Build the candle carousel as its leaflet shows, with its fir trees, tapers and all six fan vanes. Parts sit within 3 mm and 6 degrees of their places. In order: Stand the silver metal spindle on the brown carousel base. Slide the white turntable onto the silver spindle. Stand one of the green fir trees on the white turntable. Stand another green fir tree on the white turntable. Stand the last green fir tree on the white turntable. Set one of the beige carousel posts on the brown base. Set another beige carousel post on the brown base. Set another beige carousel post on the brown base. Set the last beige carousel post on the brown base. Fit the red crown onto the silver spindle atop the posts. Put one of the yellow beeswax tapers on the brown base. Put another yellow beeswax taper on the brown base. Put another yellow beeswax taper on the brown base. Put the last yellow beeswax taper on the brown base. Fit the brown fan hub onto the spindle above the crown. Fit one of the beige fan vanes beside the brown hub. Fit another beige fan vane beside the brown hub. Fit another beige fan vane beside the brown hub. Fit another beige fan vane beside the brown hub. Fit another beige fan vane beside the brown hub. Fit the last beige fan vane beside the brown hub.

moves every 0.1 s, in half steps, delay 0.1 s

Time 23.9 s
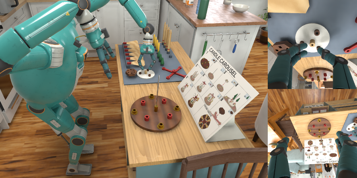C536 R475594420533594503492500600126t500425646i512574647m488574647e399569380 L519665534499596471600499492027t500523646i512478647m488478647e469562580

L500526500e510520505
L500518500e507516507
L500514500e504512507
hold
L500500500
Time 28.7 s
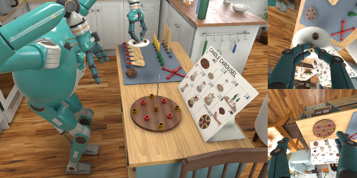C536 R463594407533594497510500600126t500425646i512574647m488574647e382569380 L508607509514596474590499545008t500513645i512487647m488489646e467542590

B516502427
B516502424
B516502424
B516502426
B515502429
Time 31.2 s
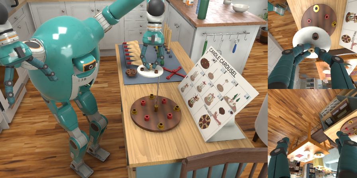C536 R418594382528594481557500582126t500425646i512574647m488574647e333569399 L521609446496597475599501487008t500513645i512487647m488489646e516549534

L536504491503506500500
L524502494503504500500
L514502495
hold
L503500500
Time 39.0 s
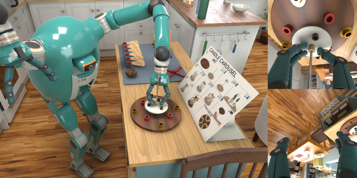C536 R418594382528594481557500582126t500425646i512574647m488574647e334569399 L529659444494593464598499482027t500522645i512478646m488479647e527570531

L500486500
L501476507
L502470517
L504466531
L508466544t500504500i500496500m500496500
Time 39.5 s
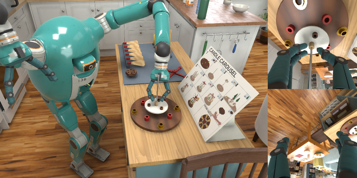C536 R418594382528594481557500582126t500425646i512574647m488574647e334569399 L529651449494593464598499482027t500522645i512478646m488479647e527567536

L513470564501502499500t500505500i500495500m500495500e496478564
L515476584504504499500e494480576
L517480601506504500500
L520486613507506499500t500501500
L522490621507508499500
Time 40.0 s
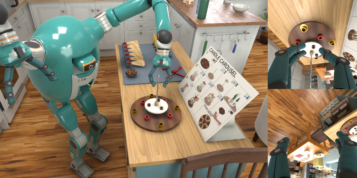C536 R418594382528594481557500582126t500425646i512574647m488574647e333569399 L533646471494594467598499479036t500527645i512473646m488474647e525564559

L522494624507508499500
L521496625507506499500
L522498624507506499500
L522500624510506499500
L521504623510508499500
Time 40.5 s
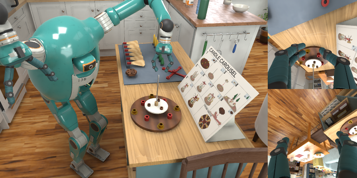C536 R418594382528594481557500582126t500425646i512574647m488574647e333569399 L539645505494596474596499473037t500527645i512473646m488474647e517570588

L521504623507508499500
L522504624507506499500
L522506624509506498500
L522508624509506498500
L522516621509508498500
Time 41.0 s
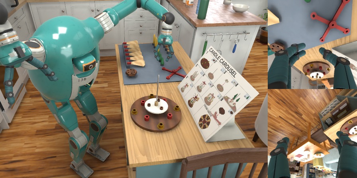C536 R418594382528594481557500582126t500425646i512574647m488574647e333569399 L545647540494598480594499467037t500527645i512473646m488474647e502581609

L520522613509508498500e453530541
L518528593509506498500e466526528
L513528570506504497500
L508524541504504499500
L503518521
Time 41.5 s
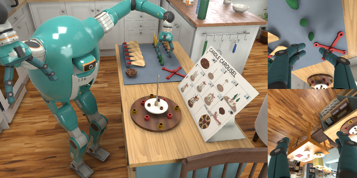C536 R418594382528594481557500582126t500425646i512574647m488574647e333569399 L548654562495599485592499462037t500527645i512473646m488474647e494586616

L503508506
hold
hold
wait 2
L500504500501500499500
L499512501
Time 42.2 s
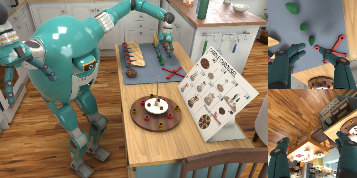C536 R418594382528594481557500582126t500425646i512574647m488574647e333569399 L549655563495599487592499461037t500527645i512473646m488474647e494586616

L499522501
L499532501
L499540501501498499500
L499546501
L500542500e510486490
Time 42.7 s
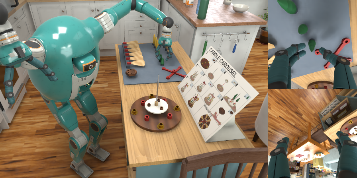C536 R418594382528594481557500582126t500425646i512574647m488574647e333569399 L548664563496599488593499462037t500527645i512473646m488474647e495585615

L500534500e512484489
L500524500
L500512500
L499508501
L500502500
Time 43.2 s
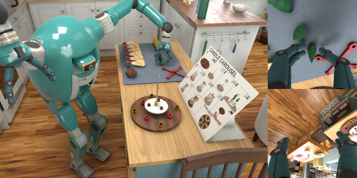C536 R418594382528594481557500582126t500425646i512574647m488574647e333569399 L548670563496599487593499462037t500527645i512473646m488474647e497583613

hold
Lt500496500i500504500m500505500
Lt500495500i500505500
Lt500495500m500505500
Lt500495500i500505500m500505500
Lt500495500i500505500m500505500
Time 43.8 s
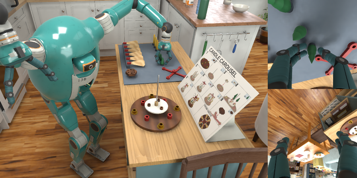C536 R418594382528594481557500582126t500425646i512574647m488574647e333569399 L549670563496599487593499462027t500522645i512478646m488479647e497583613

Lt500495500i500505500m500505500
Lt500495500i500505500m500505500
Lt500499500i500501500m500501500
Lt500496498i500502499m500503498
Lt500493497i500505498m500505498
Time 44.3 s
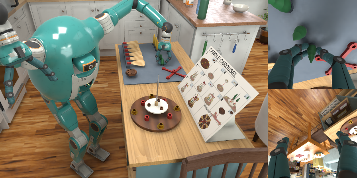C536 R418594382528594481557500582126t500425646i512574647m488574647e333569399 L549670563496599487593499462020t500519646i512482647m488483647e497583613

hold
hold
L500494500
L500486500
L500474497500502500500
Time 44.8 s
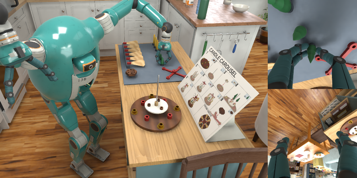C536 R418594382528594481557500582126t500425646i512574647m488574647e333569399 L549669563496599487593499462018t500518645i512482646m488483647e497583614

L499464493500504500500
L500456473500512500500
L499452452500524500500
L500454421501536501500
L500462397501544501500
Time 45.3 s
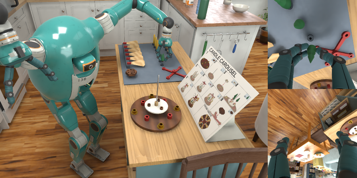C536 R418594382528594481557500582126t500425646i512574647m488574647e333569399 L548658556495599488587499450018t500518645i512482646m488483647e501581610

L499470381501548501500
L498476374500548500500
L498482371500546500500
L496484372500546500500e564470392
L496486372500544500500e555474386
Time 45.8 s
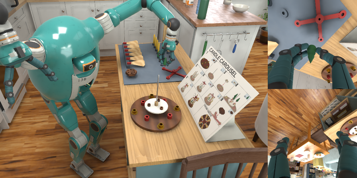C536 R418594382527594481557500582126t500425646i512574647m488574647e333569399 L548651519489599494553501415018t500518645i512482646m488483647e520574586

L497486370500544500500e547480380
L497488370500544500500e539488377
L497486370500544500500e529494375
L495490371500544500500e520504375
L495490371499546499500e511508373
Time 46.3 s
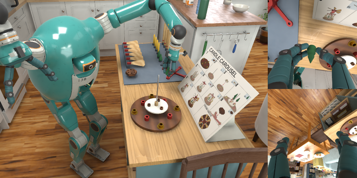C536 R418594382527594481557500582126t500425646i512574647m488574647e333569399 L547647487488599499518502402018t500518645i512482646m488483647e529571552

L492492371500546500500e498516368
L488492369500548500500e487518365
L478498373499550499500
L471504380499552499500
L462514394499554499500
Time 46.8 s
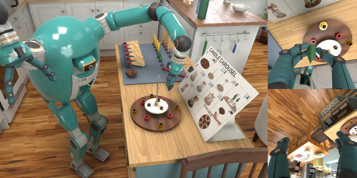C536 R418594382527594481557500582126t500425646i512574647m488574647e334569399 L543645453489599505473502404018t500518645i512482646m488483647e525577516

L455524413499550499500
L463528442499540499500
L473528468499528499500
L486520485499514499500
L496512496
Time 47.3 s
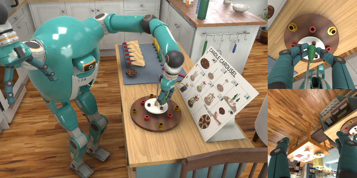C536 R418594382527594481557500582126t500425646i512574647m488574647e334569399 L534652435492599509439502421018t500518645i512482646m488483647e518584501

L500506500
hold
hold
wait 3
L499502501499500499500
L497504503496500496500
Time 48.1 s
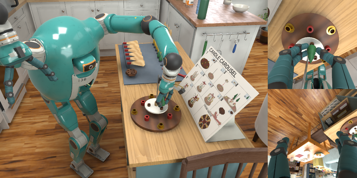C536 R418594382528594481557500582126t500425646i512574647m488574647e334569399 L533653435492599508439502421018t500518645i512482646m488483647e519584502

L498506504495500494500
L498506504
L499508501499498499500
L500510500
L500510500
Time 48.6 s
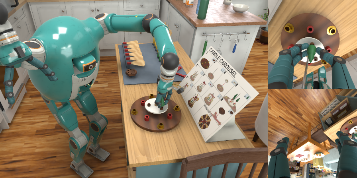C536 R418594382528594481557500582126t500425646i512574647m488574647e334569399 L533655436495600506440502420018t500518645i512482646m488483647e520583504

L500510500
L500510500
L500510500
L500506500
L500504500
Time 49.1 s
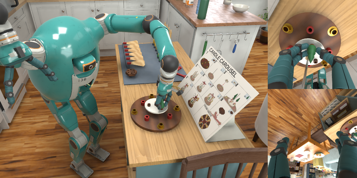C536 R418594382528594481557500582126t500425646i512574647m488574647e334569399 L533657436495600506440502420018t500518645i512482646m488483647e520585504

hold
hold
hold
Lt500497499i500503499m500503499
Lt500501500i500501500m500501500
Lt500502500i500498500m500498500
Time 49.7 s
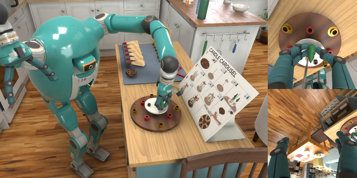C536 R418594382528594481557500582126t500425646i512574647m488574647e334569399 L533658436495600506440502420018t500518645i512482646m488483647e520585504

Lt500502500i500497500m500497500
Lt500503500i500495500m500495500
Lt500505500i500495500m500494500
Li500497500
hold
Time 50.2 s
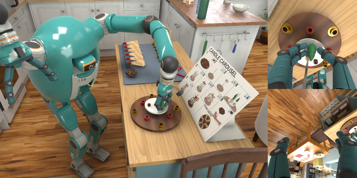C536 R418594382528594481557500582126t500425646i512574647m488574647e334569399 L533658436495600506440502420029t500523646i512477647m488478647e520585504

hold
hold
hold
hold
L500494500
L500484500
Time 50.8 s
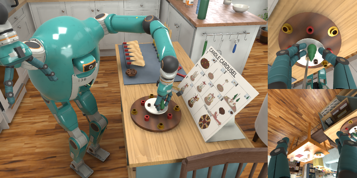C536 R418594382528594481557500582126t500425646i512574647m488574647e334569399 L533658436495600506440502420032t500525645i512476647m488476647e520585504

L500470500
L501458501
L507446507
L516438515501502501500t500503500i500497500m500498500e497466514
L531442537501502504500
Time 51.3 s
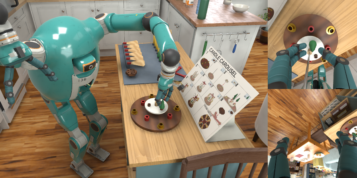C536 R418594382528594481557500582126t500425646i512574647m488574647e333569399 L534647437495600506440502420032t500525645i512476647m488476647e520578506

L544450560503500506500t500502500m500498500
L548466587504500507500
L545478605503500506500
L536492619501500504500
L525500624503502503500e522482616
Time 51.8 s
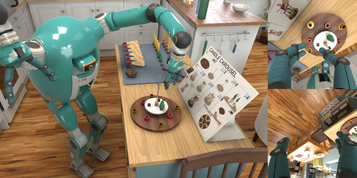C536 R418594382528594481557500582126t500425646i512574647m488574647e333569399 L545637458491599507439500420037t500528646i512473647m488474647e528573528

L515504628e512486617
L508506626501500501500e505492621
L504510628e495494622
L502510629
L501508627
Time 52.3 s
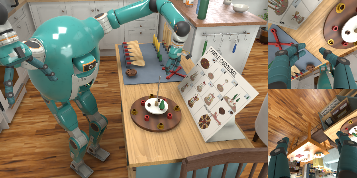C536 R418594382528594481557500582126t500425646i512574647m488574647e333569399 L548639493490599508439500421037t500528646i512473647m488474647e528571561

L499512629
L498514627501500501500
L498512627
L498512627
L498514627
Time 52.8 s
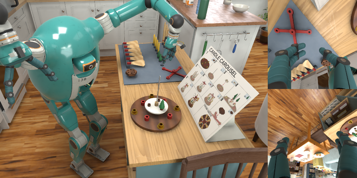C536 R418594382528594481557500582126t500425646i512574647m488574647e333569399 L548642528489599508439500421037t500528646i512473647m488474647e517575591

L497518626
L497520626
L497526623
L498532616e438522557
L499536596
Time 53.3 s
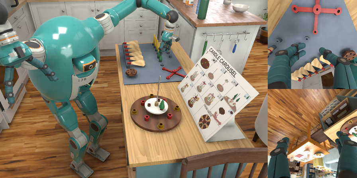C536 R418594382528594481557500582126t500425646i512574647m488574647e333569399 L547648562489599508439500421037t500528646i512473647m488474647e499580611

L497536571
L498528545
L501518521
L500508506
L500504500
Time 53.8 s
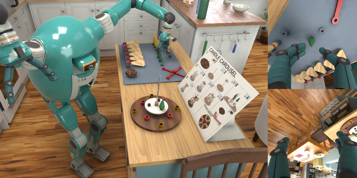C536 R418594382528594481557500582126t500425646i512574647m488574647e333569399 L546655576489599508439500421037t500528646i512473647m488474647e494582615

hold
L500500500
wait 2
L500504500
L500510500
L500520500
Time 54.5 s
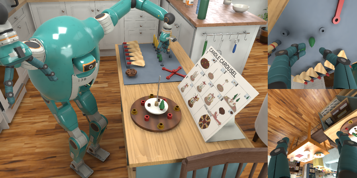C536 R418594382528594481557500582126t500425646i512574647m488574647e333569399 L546656576489599508439500421037t500528646i512473647m488474647e495582615

L499530501
L499540501
L499544501
L500540500
L500532500
